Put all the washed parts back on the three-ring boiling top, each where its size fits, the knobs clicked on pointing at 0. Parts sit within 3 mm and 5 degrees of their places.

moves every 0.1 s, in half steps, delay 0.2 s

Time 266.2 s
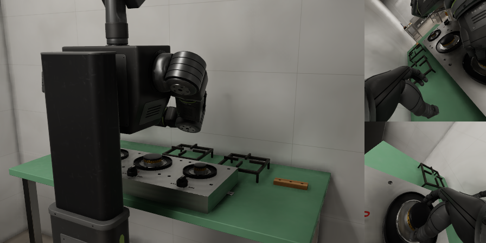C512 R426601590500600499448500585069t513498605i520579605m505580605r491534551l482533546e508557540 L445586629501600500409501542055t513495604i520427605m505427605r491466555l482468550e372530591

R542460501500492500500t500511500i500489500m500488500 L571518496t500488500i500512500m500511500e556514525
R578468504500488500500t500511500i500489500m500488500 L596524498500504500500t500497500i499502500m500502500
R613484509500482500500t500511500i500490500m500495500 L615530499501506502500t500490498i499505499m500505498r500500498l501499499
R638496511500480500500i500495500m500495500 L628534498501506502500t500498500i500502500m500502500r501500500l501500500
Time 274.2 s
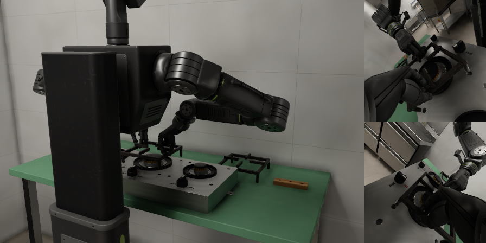C512 R486594551500600500412500548005t513530604i519548605m504548605r492534548l482534543e569547500 L456594581500600500412500548005t512468605i519451606m505451605r491464547l482465543e366531587

hold
R500504496 L500504496
R500512496 L500510496
R498518497 L498518497
R498520497 L498520497
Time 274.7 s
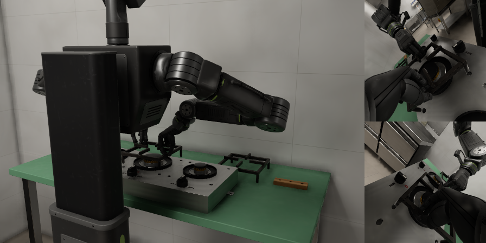C512 R486594551500600500412500548005t513530604i519548605m504547605r492534548l482534543e569547500 L456594580500600500412500548005t512468605i519451606m505451605r491464547l482465543e366531587

R498522497 L498520497
R501520497 L500520496
R501514497
L501506497
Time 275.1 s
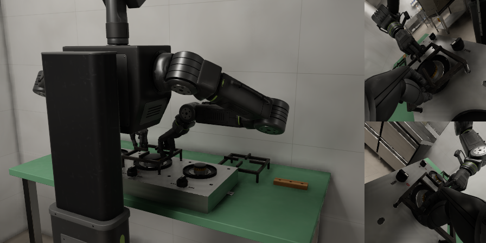C512 R486597551500600500412500548005t513530604i519548605m504548605r492534548l482534543e568549499 L456598580500600500412500548005t512468605i519451606m505451605r491464547l482465543e366533587

hold
Rt501520491i499491496m500489494r500501499l500501499
hold
hold
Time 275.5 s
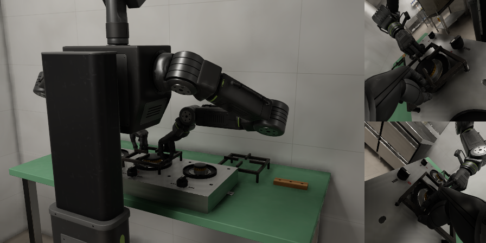C512 R486600551500600500412500548005t513530604i519548605m504548605r492534548l482534543e568550499 L456600580500600500412500548005t512468605i519451606m505451605r491464547l482465543e367533587

R499498498t500511496i499495498m500495497 L499500498t501488496i500507498m499505498
Rt500500501i499500500m499500500r500499501l500499501 Lt500501500i500501500m500501500
Rt500499500i500501500m500501500 Li500499500m500499500
Rt500499500i500502500m500502500 Lt500501500i499498500m500498500
Rt500499499i500502500m500502500 Lt500501500i499498500m500498500
Rt500498499i500503500m500503500 L499498498t500502500i499497500m500497500
Rt500493500i500507500m500508500r500500502l501499502 Lt500509499i500493499m500492499r500500501l500500501
Ri500507500r500500505l500500503 Li501494499m500493499r500501505l500501504
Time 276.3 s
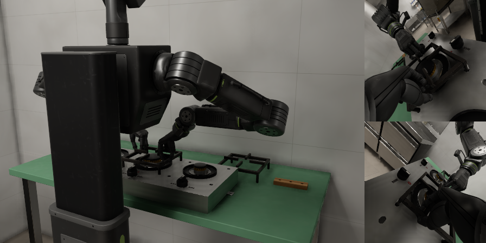C512 R486599551500600500412500548010t512527604i519550605m505550605r492534548l481534543e568550499 L456600580500600500412500548009t512470605i519448606m505448606r491464547l482465543e367534587

Rl500499502 Lm500496500
Rt500498500l500499504 Lr500501503l500501502
R499496498m501501500r500500502 Lr500500502l500500501
R499480498r500500502l501500503 Lm500501500l500500501
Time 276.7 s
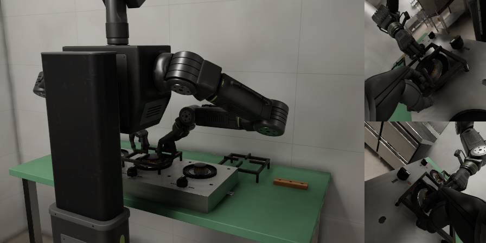C512 R486599551500600500412500548023t512521604i519557605m505557605r492534552l481534546e568550499 L456600580500600500412500548024t512478604i519442605m505441605r491465551l482466546e367533587

R502462499i501501500 L501496497r500500502l500500502
R517448502m500501500r500500502l501500501 L501480497l501500501
R538446506l500500501 L501460497t501501500m500499500r500500502l501500501
R571462512 L508442498l501500501
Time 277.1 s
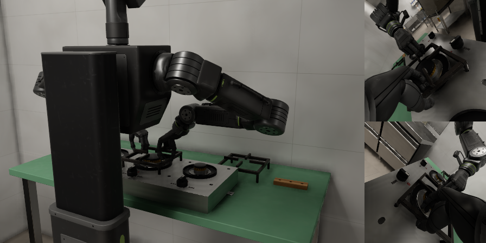C512 R486597551500600500412500548025t512521604i520558605m506558605r492534554l482533549e568549499 L456600580500600500412500548024t512479604i519442605m505442605r491466553l481467548e367533587

R603482519 L522434499
R630500525 L559446498r500501501l500500501
R643508528 L597464500e585514548
R648512528 L627486501
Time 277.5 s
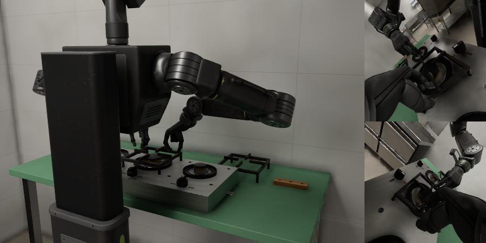C512 R493591552500600500412500548025t512521604i520558605m505559605r492534555l482533550e573542495 L456594580500600500412500548026t513480604i519442605m505441605r491466555l482467549e366531587

R649514530 L643504501
R646516529 L650514499
R645516527 L651520498l501501500
R645516527 L651522498
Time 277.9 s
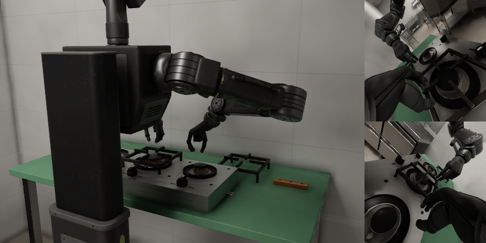C512 R518593558500600500412500548025t512521604i520558605m505559605r492534556l482533550e576536486 L474589581499600500412500548026t513480604i519442605m505441605r491467556l482467550e382535595

R645514527e501494506 L651524498
R645514527 L651524498
R646514529 L651526498e653518481
R643516528 L651526498e650514469
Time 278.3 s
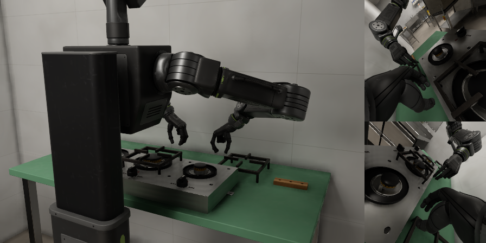C512 R541595563500600500412500548025t512521604i520558605m505559605r492534556l482533550e577535484 L498592582499600499412499548026t513480604i519442605m505441605r491467556l482467550e406541599

R641514529 L649524498e651510457
R632514528499500498500 L638522499e643508448
R618512524 L625520500
R592508519 L599516500
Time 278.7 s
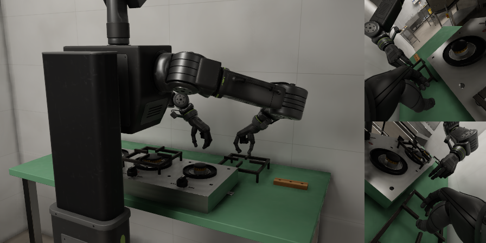C512 R565598569499600500412499548025t512521604i520558605m505559605r492534556l482533550e576536489 L522596583499600499413499548026t513480604i519442605m505441605r491467556l482468550e430543596

R565506513 L572512500
R536502507 L541506499
hold
hold
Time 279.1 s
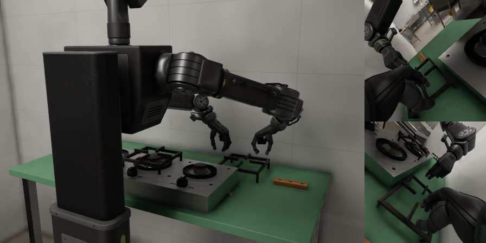C512 R582600572499600500412499548025t512521604i520558605m505559605r492534556l482533550e573537499 L540599583499600499412500548026t513480604i519442605m505441605r491467556l482468550e448544588

hold
hold
hold
hold
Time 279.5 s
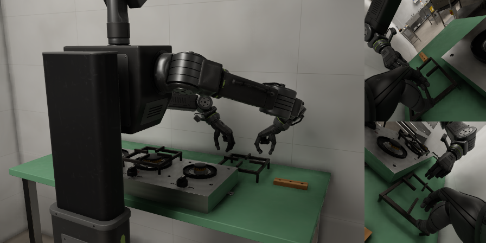C512 R584600573500600499412500548025t512521604i520558605m505559605r492534556l482533550e572537502 L543600583500600500412500548026t513480604i519442605m505441605r491467556l482468550e451544586

hold
R496498500 L496498500
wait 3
R496510498502502499500 L497510499501500497500
R496522498 L497524499
R498532497 L497534499
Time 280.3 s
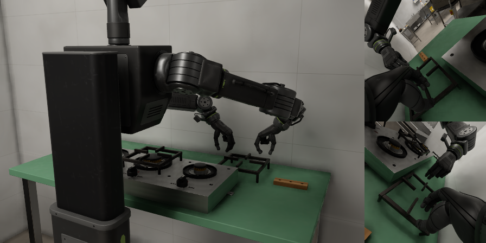C512 R584600573500600499412500548025t512521604i520558605m505559605r492534556l482533550e572537502 L543600583500600500412500548026t513480604i519442605m505441605r491467556l482468550e451544586

R497536499 L497540499
R497540499 L497542499
R495540499t500502500i500498500m500497500 L497542499t500498500i500503500m500503500
R496538498t500505500i500496500m500495500 L497540499t500496500i500505500m500505500
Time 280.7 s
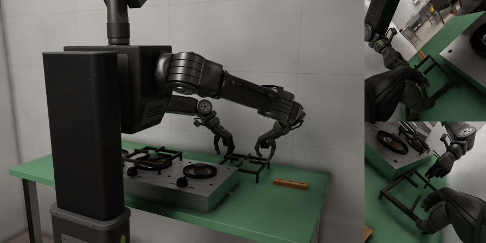C512 R584605573500600500413500548025t512521604i520558605m505559605r492534556l482533550e571539503 L543605583501600500412501548026t513480604i519442605m505441605r491467556l482468550e452546584

R496532498m500495500 L496534498m500505500
R496522498t500504500i500496500m500494500 L496522498t500497501i500505500m500505500
Rt500503500i500496500m500494500 L495512499t500497501i500505500m500505500
Rt500503500i500496500m500494500 Lt500496500i500505500m500505500
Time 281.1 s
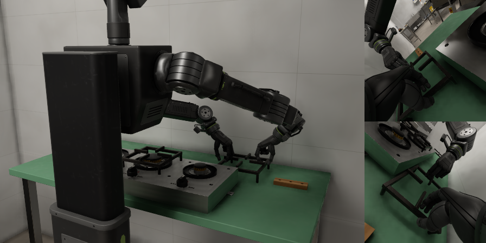C512 R584611573500600500413500548018t512524604i520555605m505555605r492534556l482533550e569543505 L543611584501600500412501548019t513477604i519446605m505445605r491467556l482468550e453549581

Rt500504500i500496500m500494499 Lt500494500i500506500m500506500
Rt500504500i500496500 L497498499t500494500i500501500m500501500
Rt500504500i500496500m500500499 Lt500495500
Rt500499500i499495500 Li500502499m500502499
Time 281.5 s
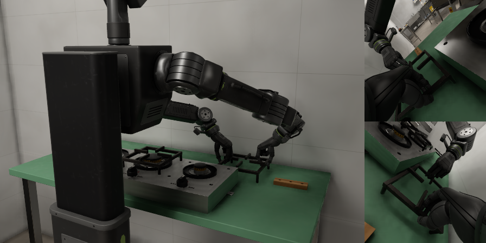C512 R584613573500600500413500549009t512528604i520550605m505549606r492534556l482533550e568543506 L543613583501600500412501548009t513472605i520451606m505451606r491467556l482468550e453550581

Rt501505498i499498499m500496498 Lt500492497i499508498m500507497r500499499
Rt502513495i498495498m499491497r500500498l500500498 Lt501484493i498512496m499511495r500500498l500500498
Rt503522491i498492496m499489495l501500498 Lt502478490i497515495m499513494r500500497
Rt502522491i498490496m499488495r500500497 Ll501500498
Rl501500498 Li498513495r500500498l501500498
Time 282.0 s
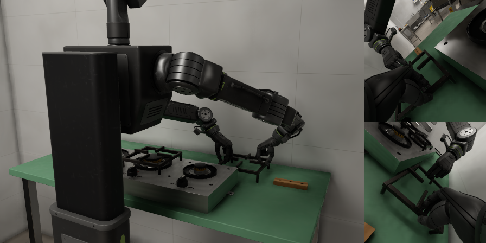C512 R584613573500600500413500549007t513529604i520548605m506548605r492534555l482533550e568543506 L543613584501600500412501548005t513470605i520452606m505451606r491466555l482468549e454550581

R496494498t502520492r500500498 L496496500r500500498
R496482498r500500498l500500498 L496484500r500500498l500500498
R496466498r500500498l500500498 L495466499
R496442498 L494442497r500500498l500500498
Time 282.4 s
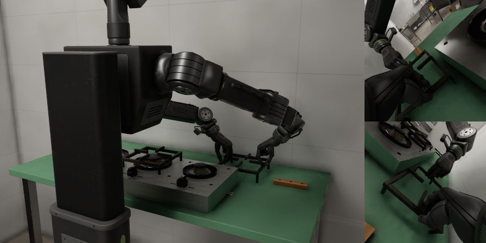C512 R584613573500600500413500548005t512531604i520548605m506548606r492534552l483533547e568543506 L543613584501600500412501548004t513469604i521453606m505452605r492467552l483467546e454550581

R493422495m498488494r500500498l500500498e524462474 L490422494e488464535
R486404492 L485406490
R480394486 L478396485r500499498l500499499
R468394477r499501498l500501499 L465396476
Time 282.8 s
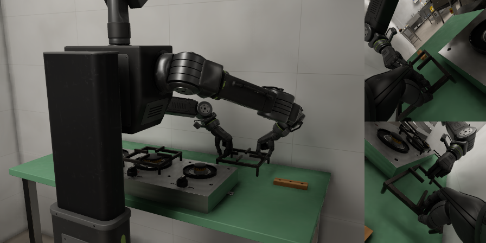C512 R584605573500600500412500548005t512531604i520548605m505548606r492534550l482533545e571540502 L543605583501600500412501548005t513470604i521453606m505452606r492467550l482467545e451547584

R455400466 L453402467
R439416454 L437418455
R426434443 L424438444e440472539
R416460435 L416464438
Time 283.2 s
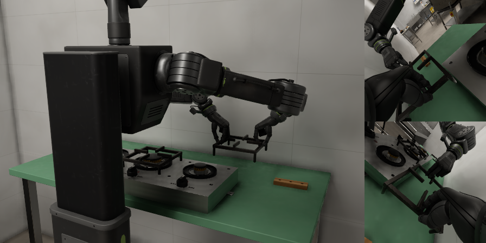C512 R579589570501600500412500548005t512531604i520548605m503548606r491535548l482534544e576533493 L538589580501600501412501548004t513470604i521453606m505452606r492466548l482466544e445540591

R410482432 L410486432
R409502430 L407504431
R407514431 L407516431
R410522432e498488441 L408526433
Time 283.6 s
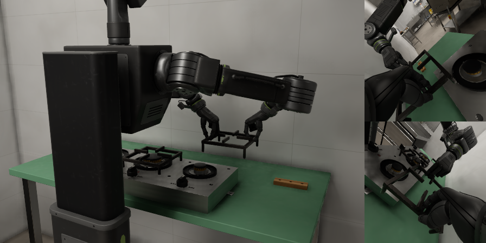C512 R567584560501600500413501548005t512531604i520548605m503548606r491535548l482534544e579529480 L526584570501600501412501548005t513470604i521453606m505452606r492466548l482466544e434537597

R410526432 L408530433
R410528432 L408530433t503478490i496513494r500499499l500499499
R411528434 L411530434e446522499
R418526438 L418528438
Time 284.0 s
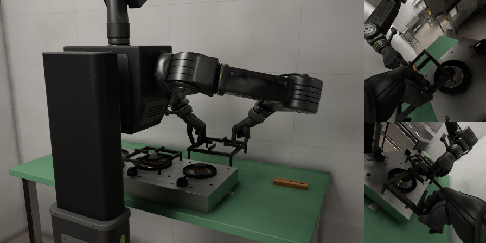C512 R553588549501600500412501548005t512531604i520548605m503548606r491535548l482534544e579527469 L512588559501600501412501548005t513469604i521452606m505452606r492466548l482466544e424541599

R427522445 L427524445
R440518456t501519492m501487493r500501499l500501499 L440520456
R453512467 L454512469r499499500
R471506478 L472506479
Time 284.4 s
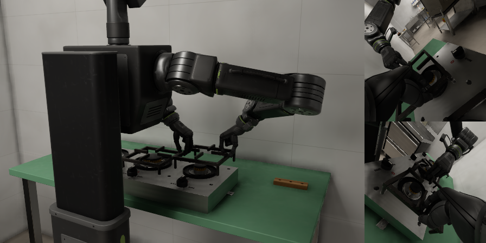C512 R541592539501600500413500548005t512531604i520548605m504548606r491535548l482534543e578526462 L500593550501600501412501548004t513469604i519452606m505452606r492465547l482465543e416545598

hold
R493496495 L493498495
hold
hold
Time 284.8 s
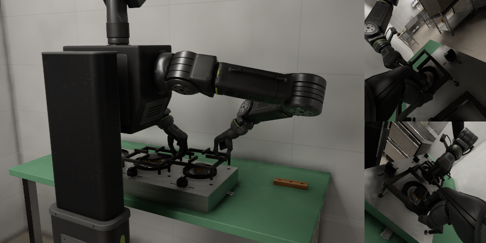C512 R537594536500600500413500549005t512531604i520548605m506548606r491536547l482535543e577526460 L496594546501600500412501548005t513470604i519452606m505452606r491465547l482465543e412547597

hold
R496504498 L497504499
R496512498 L497510499
R496518498 L497518499
R496520498 L497520499
R497520499 L497520499
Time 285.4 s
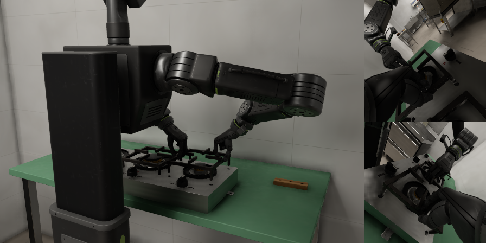C512 R537594536500600500413500549005t512531604i520548605m506548606r491536547l482535543e577527460 L496595546501600500412501548005t513470604i519453606m505452606r491464547l482465543e412547597

R496518498 L497518499
R496512498 L497512499
L497506499
R497500499
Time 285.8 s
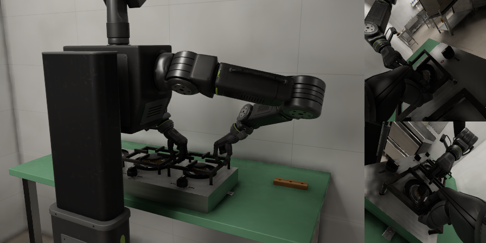C512 R537599536500600500413500549005t512531604i520548605m506548606r491536547l482535543e577528461 L496599546501600500412501548005t513470604i519453606m505452606r491464547l482465543e412549596

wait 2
R497498499t501515494i499493497m499491495 L497500499t502483493i499510496m499508496
R497496499t500505498i500497499m499497498 L497498499t500494498i500503499m500503499
Rt500499500i500501500m500501500 Lt500501500i500499500m500499500
Rt500499500i500502500 Lt500501500
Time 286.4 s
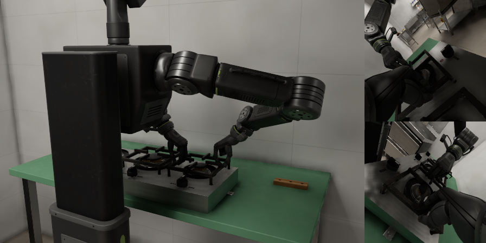C512 R537600536500600500413500549005t512530604i520548605m506548605r491536547l482535543e577529461 L496600546501600500412501548005t513470604i520453606m505452606r491464547l482465543e411550596

Rt500499500i499502500m500502500 Lt500502500i499498500m500498500
Rt500498500i500503500m500502500 Lt500502500i499498500m500498500
Rt500495500i500505500m500507500r500500501l500500501 Lt500505500i499494500m500494500r500500501l500500501
Rt500493500i500507500m500508500r500498503 Lt500507500i500492500m500492500r500501504l501502502
